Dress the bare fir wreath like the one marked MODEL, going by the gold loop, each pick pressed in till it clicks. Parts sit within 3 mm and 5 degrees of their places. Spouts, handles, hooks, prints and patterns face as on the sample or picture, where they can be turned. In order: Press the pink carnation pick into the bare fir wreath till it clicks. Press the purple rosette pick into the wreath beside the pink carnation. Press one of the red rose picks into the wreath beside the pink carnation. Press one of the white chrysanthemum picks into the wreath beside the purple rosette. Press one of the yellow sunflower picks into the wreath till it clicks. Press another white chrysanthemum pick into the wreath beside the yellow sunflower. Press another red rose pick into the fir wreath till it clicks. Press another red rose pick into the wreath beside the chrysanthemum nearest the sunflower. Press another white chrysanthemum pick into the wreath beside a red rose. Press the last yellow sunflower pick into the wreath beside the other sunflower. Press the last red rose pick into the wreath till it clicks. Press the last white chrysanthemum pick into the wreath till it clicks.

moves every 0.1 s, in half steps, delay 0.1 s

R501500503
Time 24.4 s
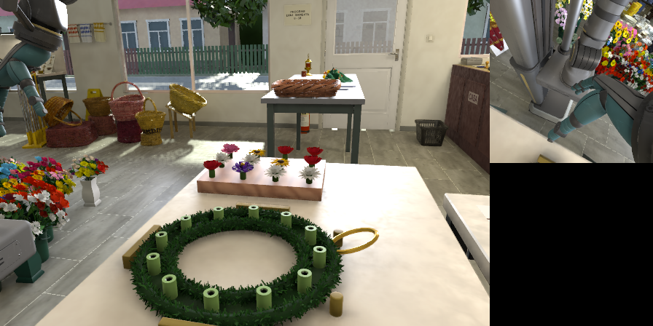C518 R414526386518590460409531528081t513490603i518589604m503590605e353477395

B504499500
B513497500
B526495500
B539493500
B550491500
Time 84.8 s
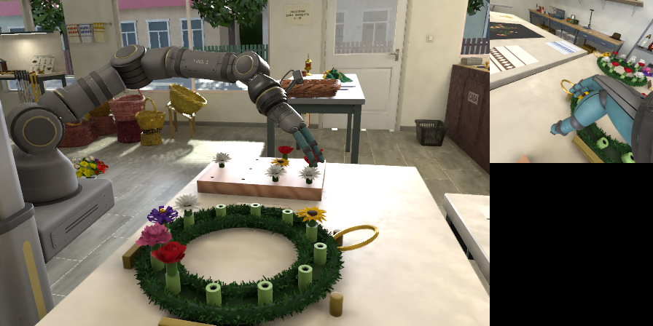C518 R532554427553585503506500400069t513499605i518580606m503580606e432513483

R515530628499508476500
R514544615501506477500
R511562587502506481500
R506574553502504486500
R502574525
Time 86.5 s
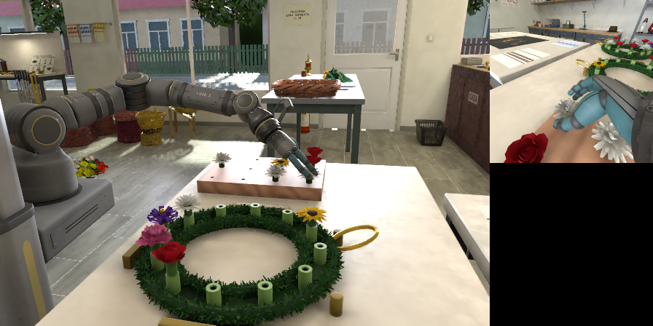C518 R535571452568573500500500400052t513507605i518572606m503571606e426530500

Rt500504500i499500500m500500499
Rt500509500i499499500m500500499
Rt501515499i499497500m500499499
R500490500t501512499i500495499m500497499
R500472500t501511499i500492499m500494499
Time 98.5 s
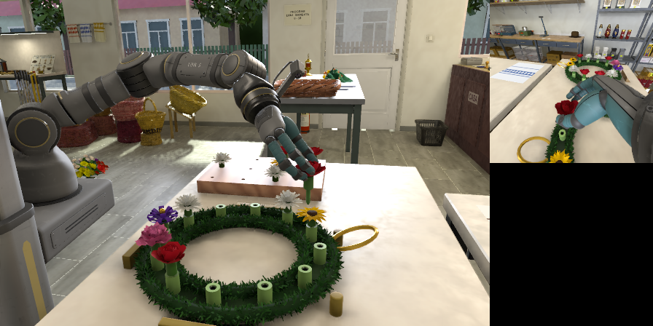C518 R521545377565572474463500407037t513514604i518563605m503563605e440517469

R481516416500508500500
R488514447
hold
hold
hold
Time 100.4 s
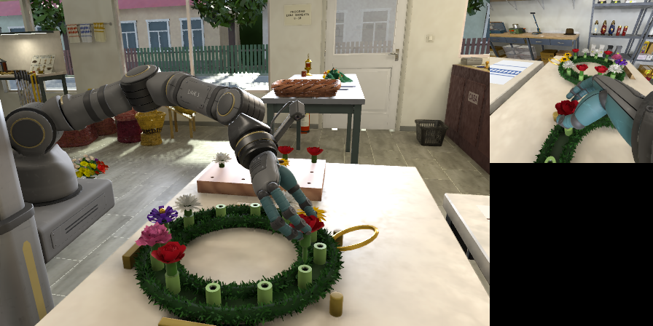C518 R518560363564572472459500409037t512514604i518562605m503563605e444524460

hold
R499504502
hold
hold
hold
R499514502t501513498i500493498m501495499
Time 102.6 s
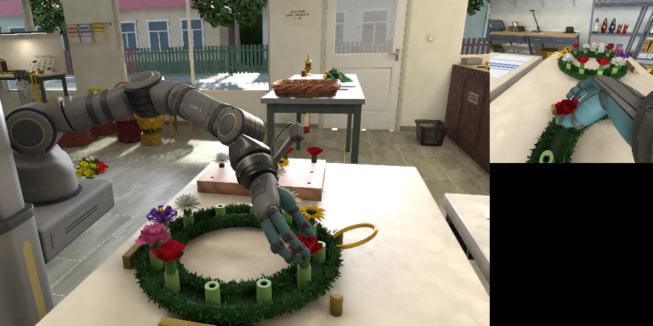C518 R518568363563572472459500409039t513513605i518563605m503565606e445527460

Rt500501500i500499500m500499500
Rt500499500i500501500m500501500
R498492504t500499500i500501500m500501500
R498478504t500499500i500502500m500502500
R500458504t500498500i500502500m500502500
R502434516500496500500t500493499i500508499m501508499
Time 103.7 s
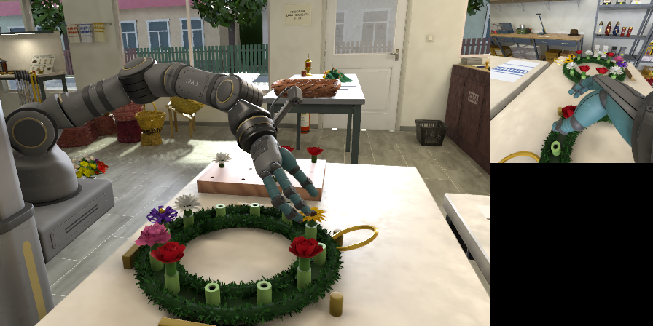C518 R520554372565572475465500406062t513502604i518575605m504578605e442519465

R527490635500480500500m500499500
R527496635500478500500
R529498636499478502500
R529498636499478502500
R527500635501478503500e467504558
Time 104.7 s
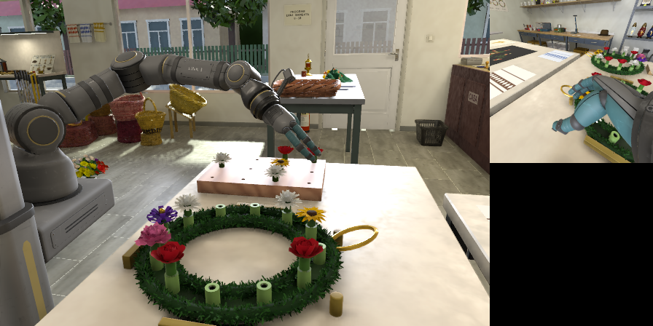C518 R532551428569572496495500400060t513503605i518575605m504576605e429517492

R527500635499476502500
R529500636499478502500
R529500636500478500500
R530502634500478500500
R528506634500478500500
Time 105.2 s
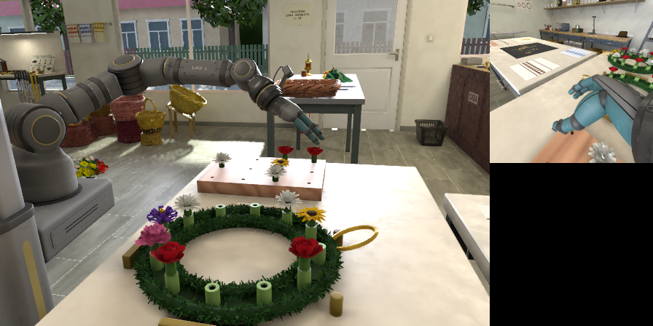C518 R538551457568573507511499401060t513503605i518575605m504576605e425519497

R528512634500480500500
R526530628502480501500
R524548617502482501500
R519570584500484500500
R512580553500486500500
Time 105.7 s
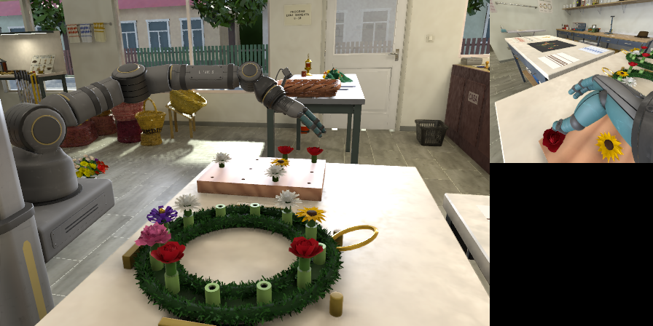C518 R544556484566573517525500403060t513503605i518575605m504576605e426525499

R507576525
R502564512
R499540502
R499520502
hold
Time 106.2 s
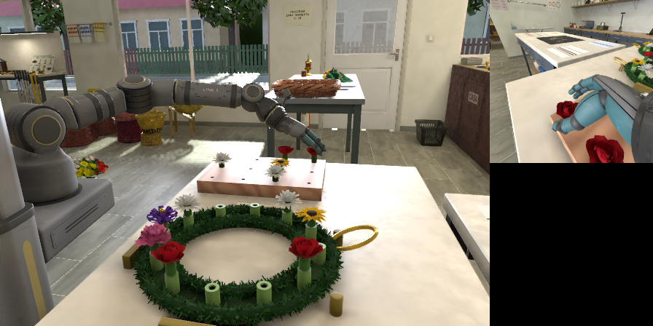C518 R546570491565573521531500405060t513503605i518575605m504576605e427532500

hold
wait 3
R499498497
R499500497
hold
hold
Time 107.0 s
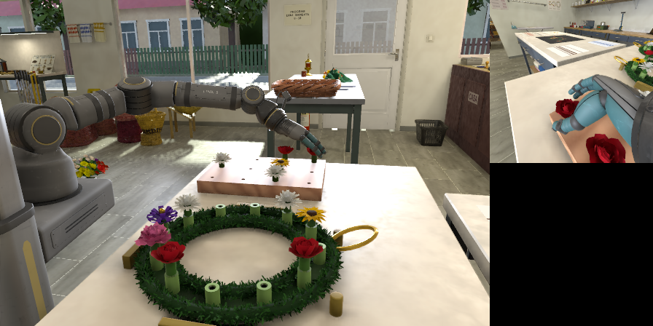C518 R546571491565573521531500405060t513503605i518575605m504576605e427532500

hold
Rt500505500i500495500m500494500
Rt500511500i500489500m500489500
Rt500512500i500489500m500488500
Rt500511500i500488500m500488500
Rt500499500i499500500m500500499
Rt500505499i499498499m500500499
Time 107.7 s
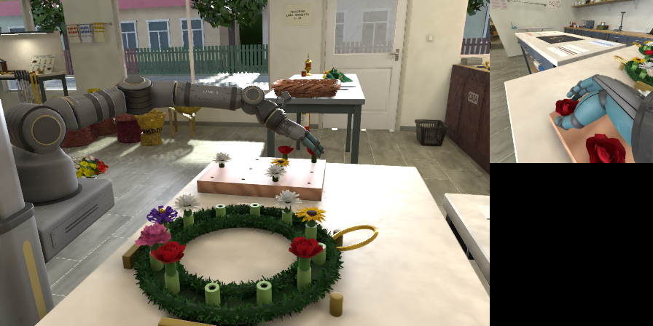C518 R546571491565573521531500405042t513511605i518565606m504566606e427532500

Rt501510499i499497499m500499499
Rt501513499i500494499m500497500
R500488500m500496499
R500470500t500512498i500491499m500493499e498494499
R498442499500502500500t500509499
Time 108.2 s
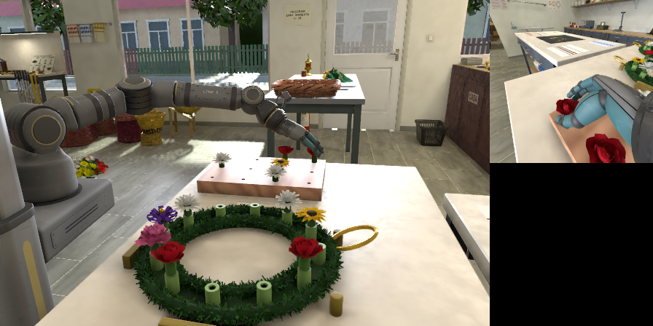C518 R546571491565573521531500405040t513514605i518565605m503567605e427532500

R496414498500504500500t500507499i500493499m500495499
R487396484500508500500
R473392456500512500500t500508499
R457408427500516500500i500496500m500497500
R443432404500518500500
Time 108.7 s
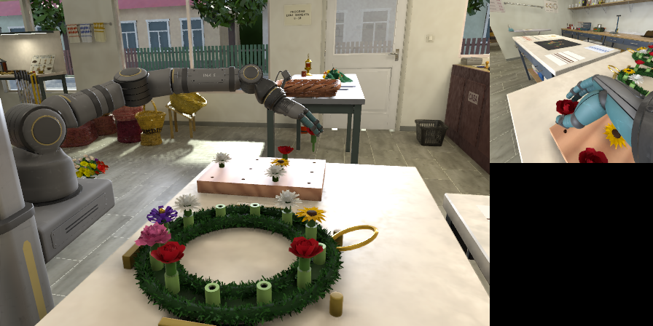C518 R544554488566573519527500404037t513514605i518563605m503564605e426525499

R433458391500520500500
R428478384500520500500t501510499i500494499
R425490381499522502500t501511498i500493498m500496499
R425498379499522502500
R426500377499522502500t501513498i499491499m500494499e473478506
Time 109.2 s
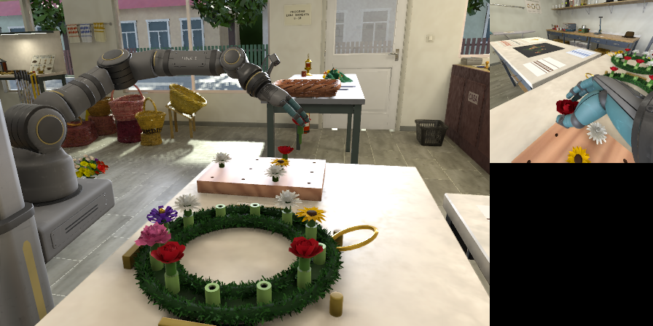C518 R531545466568573510514500401036t512514605i518562605m503564605e416514502

R427500380500522500500e478480501
R427500380500522500500e484478497
R427500380500522500500e487474490
R429502381497520501500t500509499i500495499m500496499
R431506386499518502500
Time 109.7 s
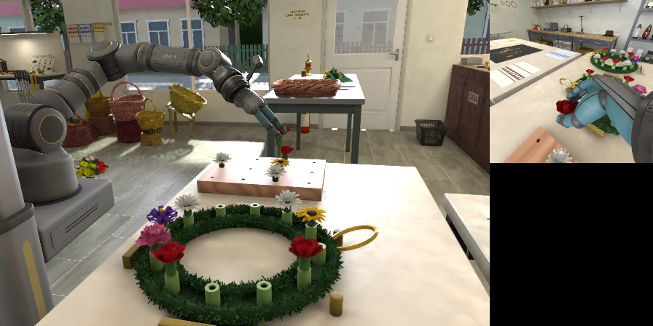C518 R516545440569573500499501400035t513515604i517561606m503563605e411509502

R439510398499516502500m500497499
R449516415500512500500
R462518440500508500500
hold
hold
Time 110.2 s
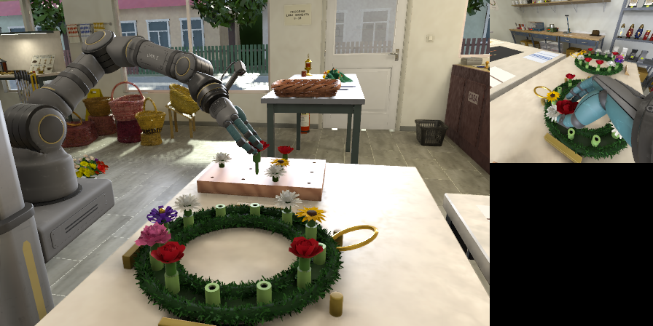C518 R503547420568573493489500401035t512515605i518562606m503563605e411504497

R498500499
hold
hold
R499522502
R498544504
R498566504
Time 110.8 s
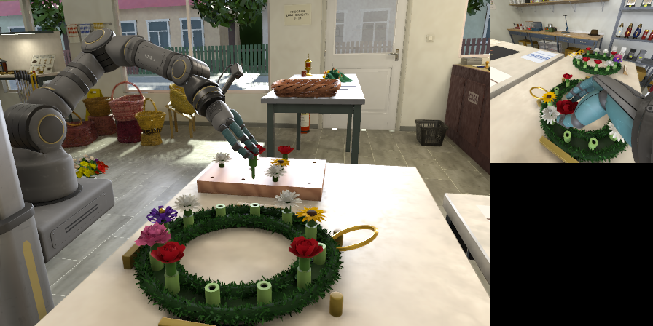C518 R502548418568573492488500401035t512515605i518562606m503563605e411503497

R498572504
R499566502
R499554502
R500534500
hold
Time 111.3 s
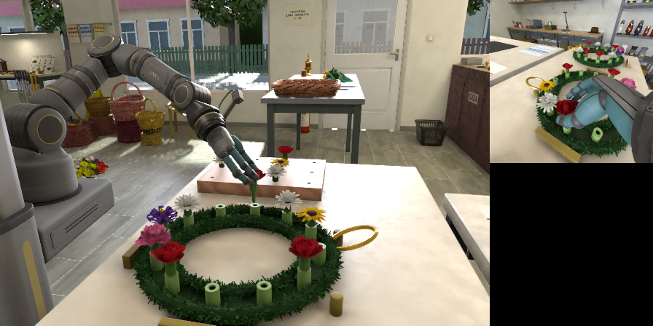C518 R502562418568573492488500401036t512514605i518562606m503564605e414507498

hold
hold
hold
R499514502t502518497i500489498m500493499
R499528502t503526494i500484497m500490498
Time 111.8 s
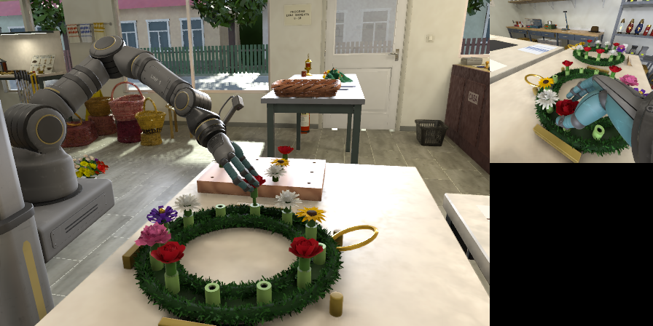C518 R502564418568573492488500401040t512512605i518563606m503565606e415507498

R499538502t503527493i499484496
R499536502t503527493m501489497
R499528502
R497522501t502530492i499481495m501488497
R499520502t501533490i499479494m500487497
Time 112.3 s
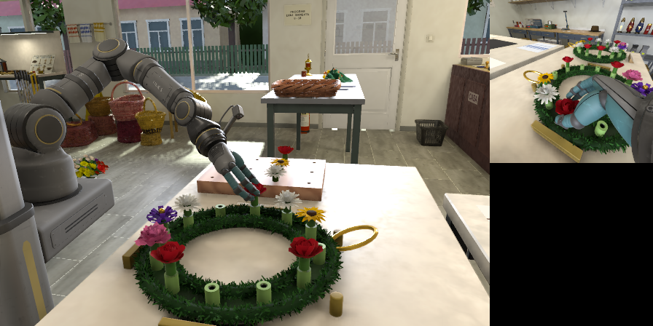C518 R502569418568573492488500401039t514512605i518563606m504565605e417509498

R499516502t501536488i498477493m500486496
R499502502
R499488502
R499486502
hold
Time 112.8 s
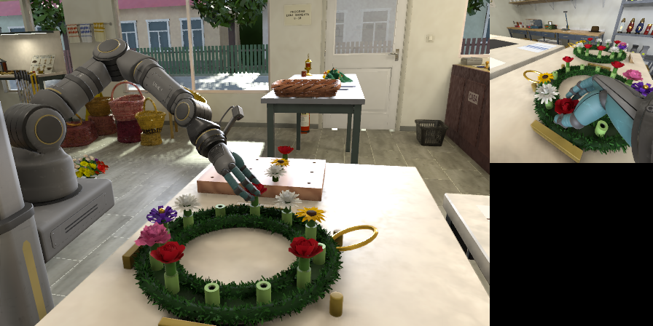C518 R502569418568573492488500401039t515513605i519563605m504565605e417509498

Rt502533490i499479494m500487497
R499496502t502526494i499483496m500489498
Rt503528492i499482495
Rt502527493i499483496
R499500502t501514498i499491499m501494499
R499504502t500500501i500499500m500499500
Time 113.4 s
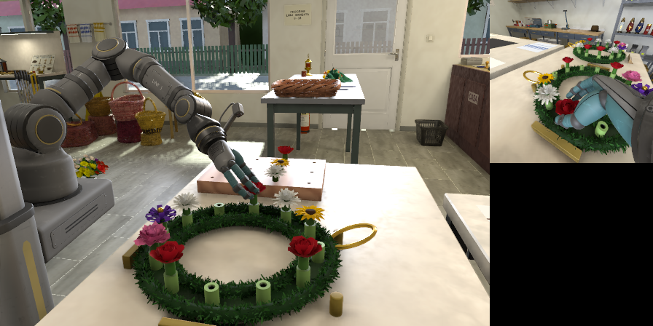C518 R502568418568573492488500401039t514512605i518563606m503565606e416508498

Rt500499500i500501500m500501500
R499498502t500499500i500501500m500502500
R499486502t500499500i500502500m500502500
R499472502t500498500i500502500m500503500
R500450504500498500500t500493499i500508499m500508499
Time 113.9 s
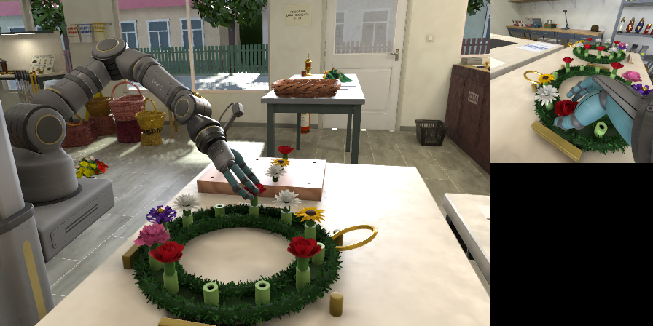C518 R502567418568573492488500401045t513509605i518566606m503568606e416508498

R504430510498494499500t500490499i500513499m501512499
R512422533498490499500t500490499i499512499m501512499
R523432564500484500500i499508500m501506500
R534450593500480500500t500497500
R540470610500478500500
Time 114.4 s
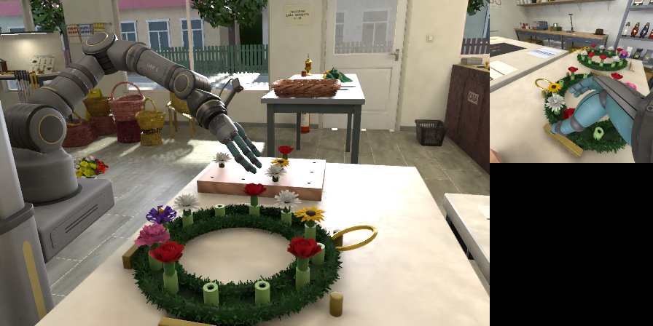C518 R504554425568573496494500400069t513499604i518580605m504580605e411505499

R543490618500476500500
R542506620500474500500t500501500
R541526613500476500500
R536548600500476500500
R528568577500480500500
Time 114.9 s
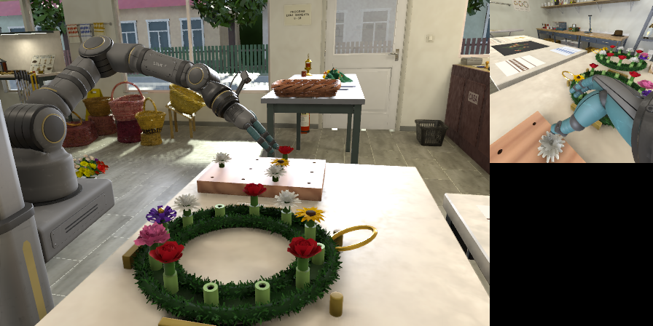C518 R513554449568573507511500401069t513499604i517580605m504580605e406507503

R516580548500484500500
R510578524500488500500
R502568510
R501548503
hold
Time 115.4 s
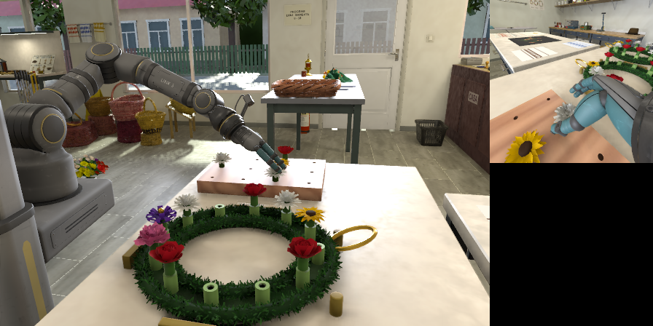C518 R516569457567573514521499402069t513499604i517580605m504580605e408511505

R500510500
hold
hold
hold
Rt500507500i500494500m500494500
Rt500513500i500489500m500489500
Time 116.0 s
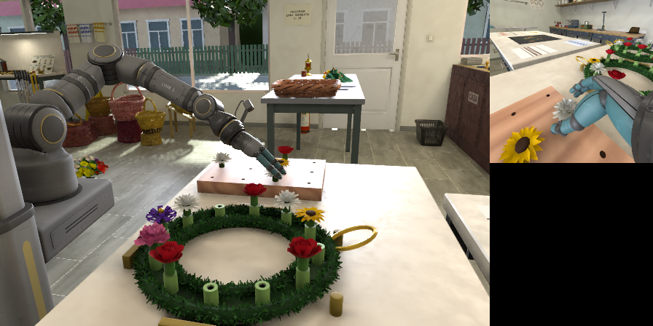C518 R516571457567573514521500402069t513499604i517580605m504580605e409512505

Rt499513500i500488500m500488500
Rt499513500i500488500m500488500
Rt500501500i501500500m500500499
Rt501506500i500499500m500500499
Rt501512499i500497499m500499499
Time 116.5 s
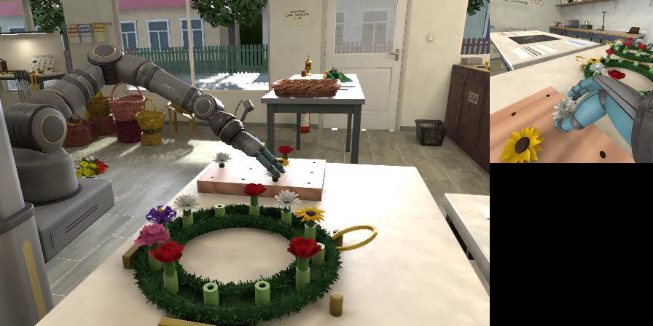C518 R516571457567573514521500402051t513507604i518570606m504571605e409512505

Rt501513499i499493500m500496500
R500490500
R500474500t500512499i500491500m500493500
R500446500500502500500i500491499
R499416497500506500500t500512499m500494499
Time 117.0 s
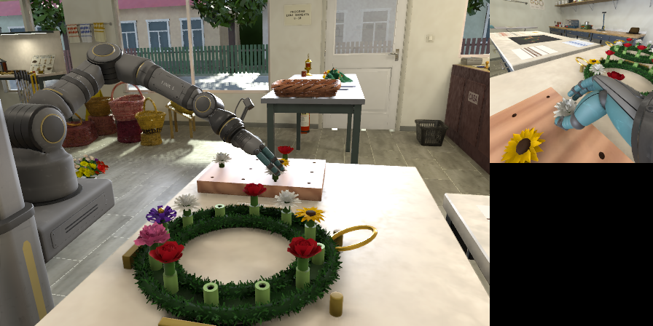C518 R516569457566573514521500402047t513511604i518569606m504570605e409511505

R496398483500510500500
R494392458500514500500
R490404426500518500500
R487428399500520500500
R484452380500522500500
